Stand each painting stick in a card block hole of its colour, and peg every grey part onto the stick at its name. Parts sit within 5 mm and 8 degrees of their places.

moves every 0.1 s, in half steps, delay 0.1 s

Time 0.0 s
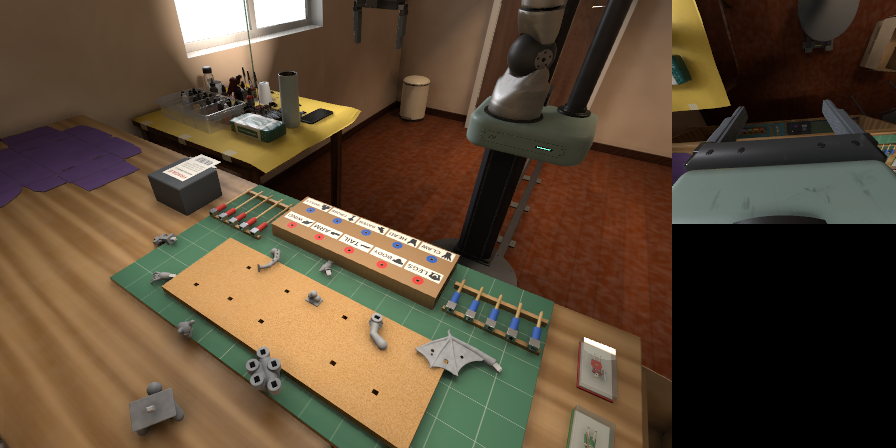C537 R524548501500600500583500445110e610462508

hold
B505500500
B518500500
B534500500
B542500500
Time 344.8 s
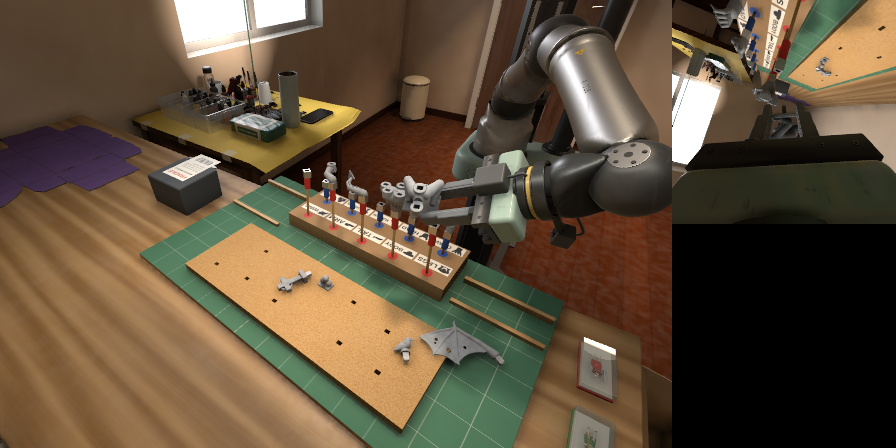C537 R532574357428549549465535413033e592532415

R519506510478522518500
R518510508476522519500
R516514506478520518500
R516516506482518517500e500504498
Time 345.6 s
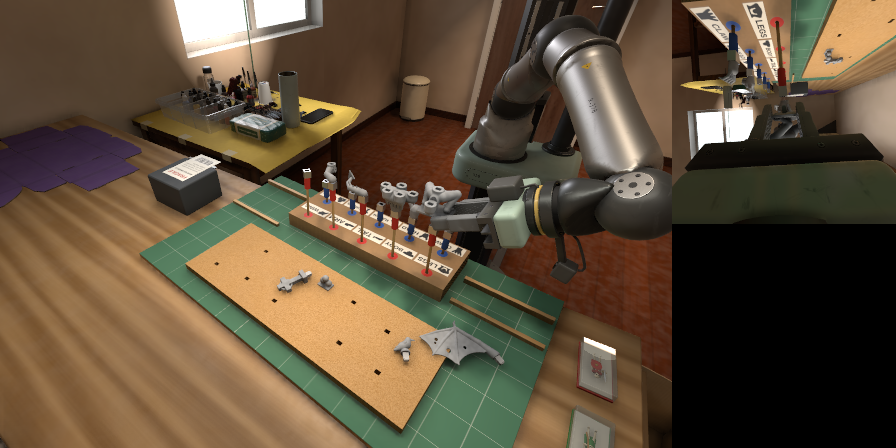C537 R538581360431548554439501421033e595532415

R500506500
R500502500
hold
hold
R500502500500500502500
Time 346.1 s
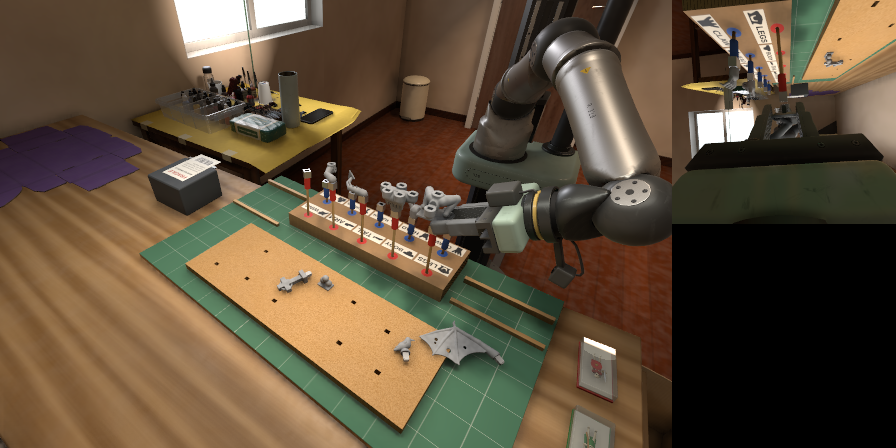C537 R538583360431548554439502421033e595533414

R500504498
R501508498500498502500
R502510500
R500510500500500502500
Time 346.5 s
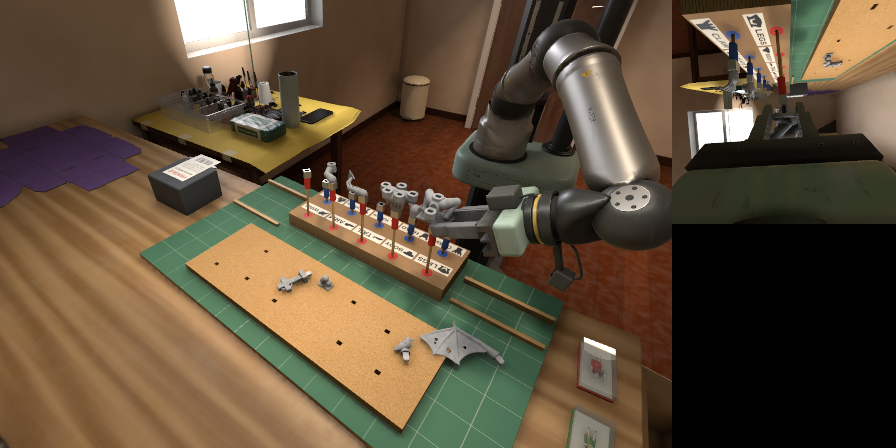C537 R539584359430547554440501420033e595534414

R500510498
R500512500
R502510501
R504506501501500504500
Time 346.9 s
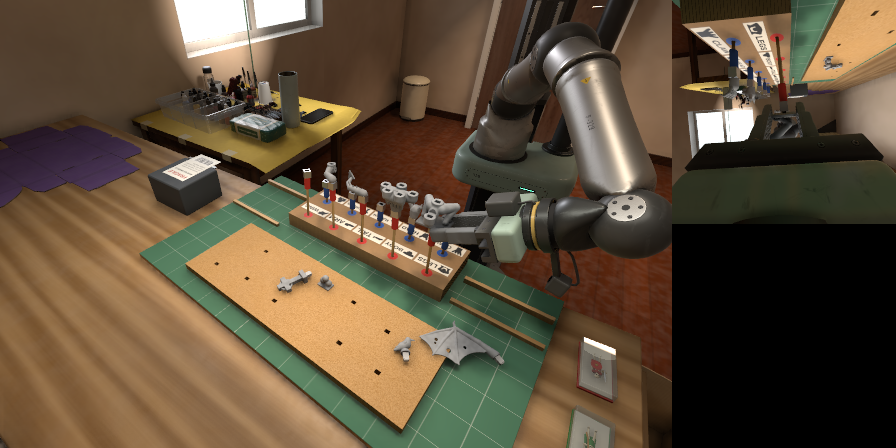C537 R539586359430546554439501420033e595535413

R508504500500500506500
R506502500499500504500
hold
hold
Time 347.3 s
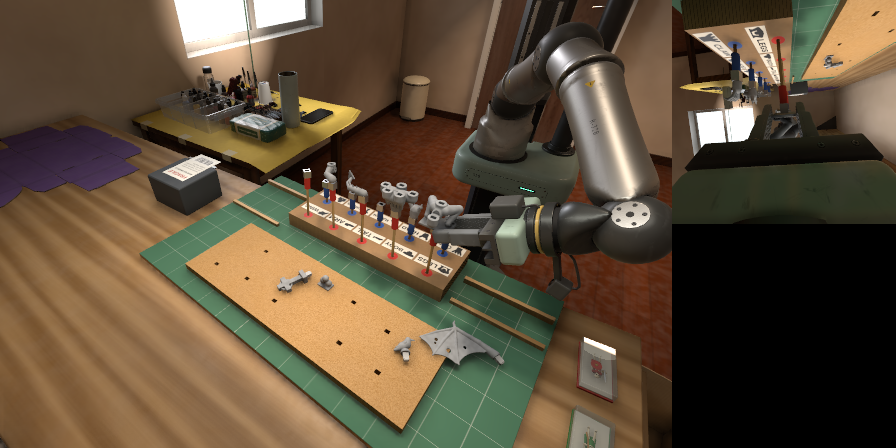C537 R540587359428544554439499420033e596535413

R500502500500500500510
hold
hold
hold
hold
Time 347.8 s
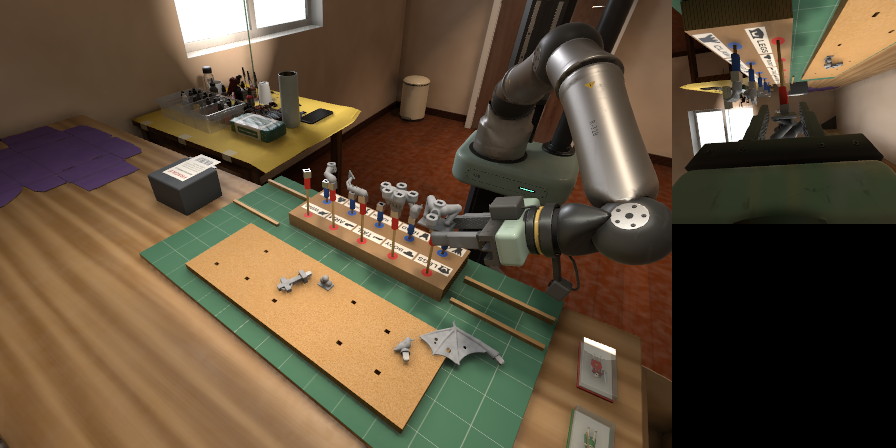C537 R540587359428544554439499420043e596535413

R503498497
R509494494
R517490487
R526484481
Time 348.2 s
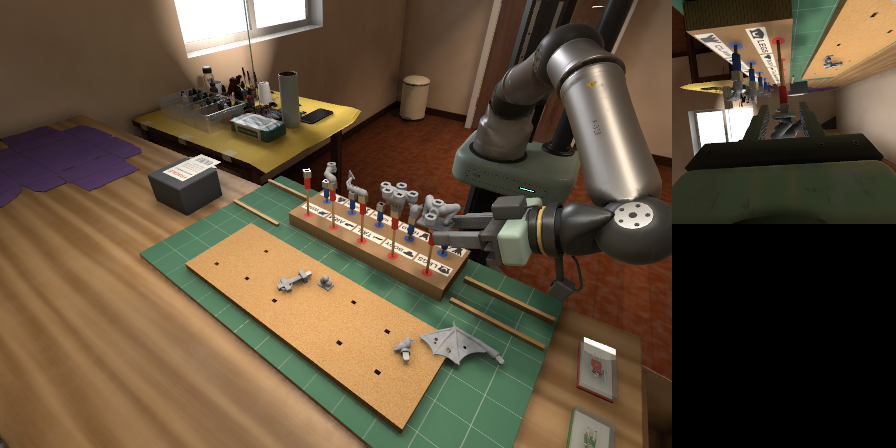C537 R541587359428544554439499420043e597535413

R526484481
R519488485
R510494491
hold
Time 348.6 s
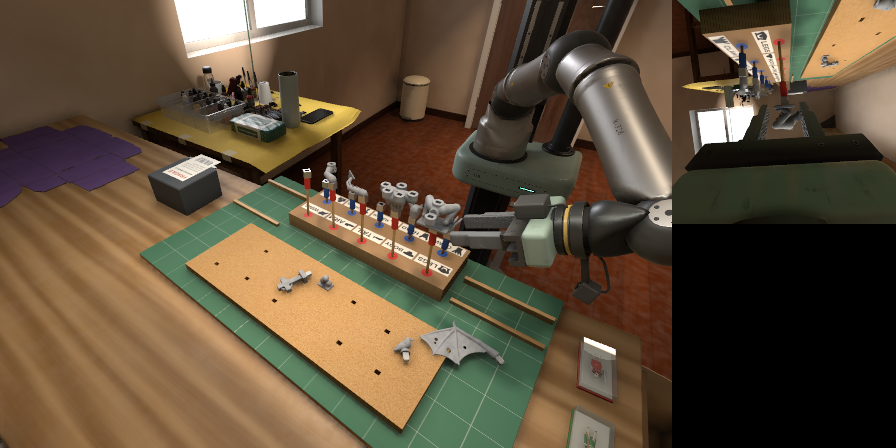C537 R546583355428544554439499420043e600537411

hold
R500500500500500500495
R497502497501498496500
R494506493501496489495
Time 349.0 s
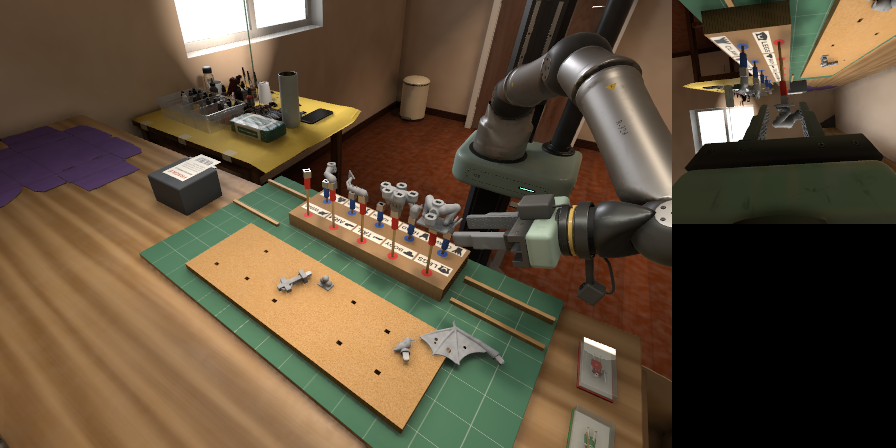C537 R546583355428544554439499421038e600538410

R489510490501490481500
R486514487504486474495
R486516485505484470500
R485520481505480470500
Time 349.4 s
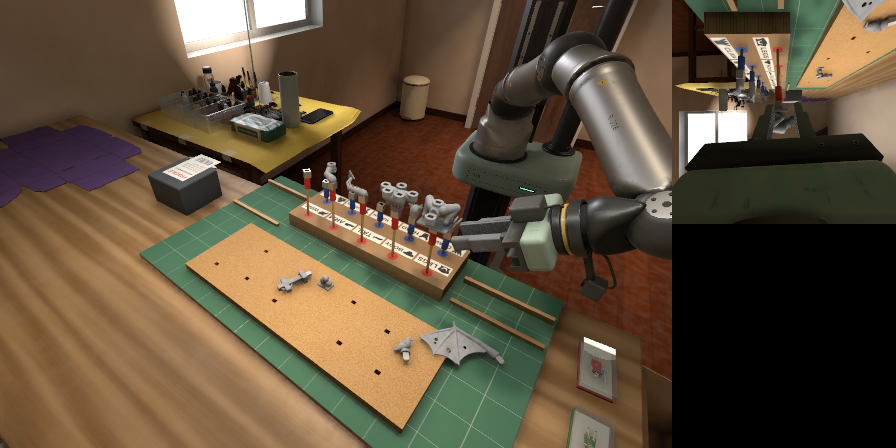C537 R544585353431552550445508417028e597538411

R483518484503480470500
R485518483501480471500
R485518481501478471500
R487516481501476471497
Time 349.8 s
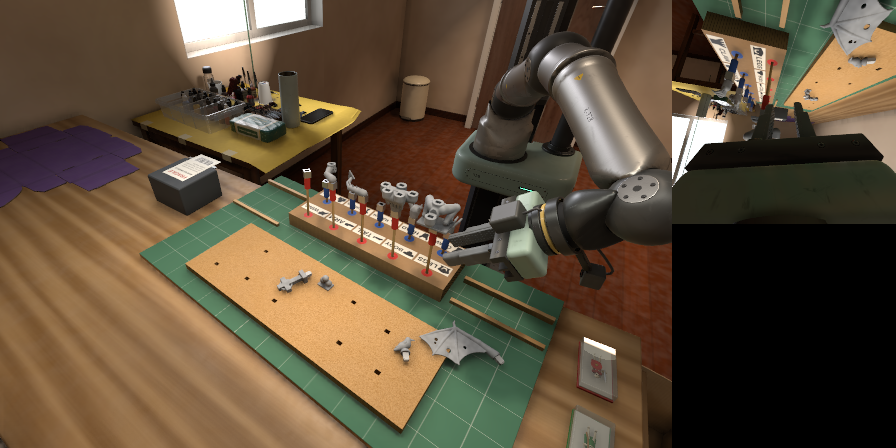C537 R541589349438566542462521410028e592538412

R485518481501476471500
R485518481499476473500
R485518481499474473500
R487516483499474473500
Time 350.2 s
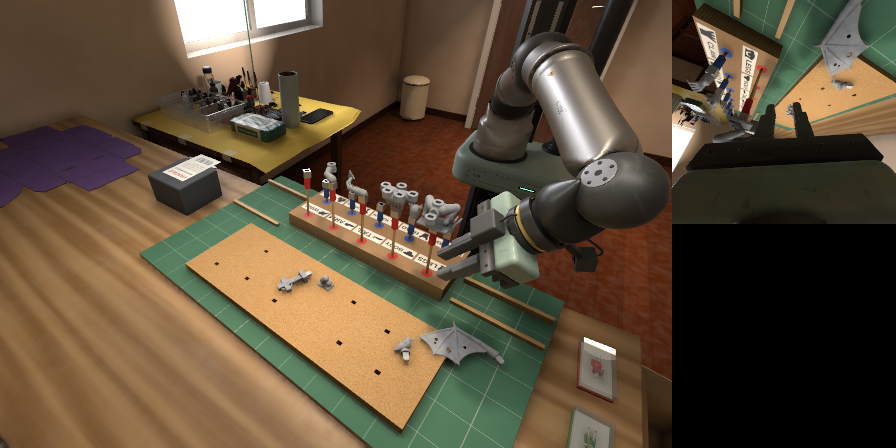C537 R538593344447579531484527405025e587538414

R487516481498474476500
R487516481496472476500
R487516481496472476500
R485514481496472476500
